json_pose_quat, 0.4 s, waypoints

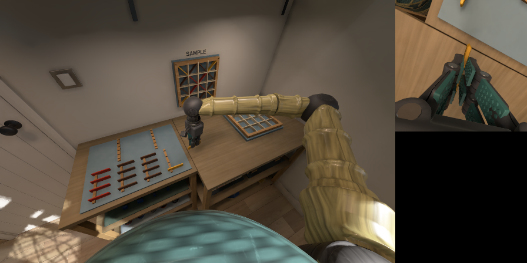R 595 -40 907, -1 0 -100, 87 49 0, 5. Base. Camera 131 -9 1453, 71 -8 -70, -11 -99 0
{"arm": {"position": [0.595, -0.040, 0.907], "rotation": [0.004, -0.506, -0.862, 0.000], "gripper": 0.005}, "base": [0.000, 0.000, 0.000]}

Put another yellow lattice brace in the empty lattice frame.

{"arm": {"position": [0.644, -0.178, 0.907], "rotation": [0.004, -0.414, -0.910, 0.006], "gripper": 0.000}}
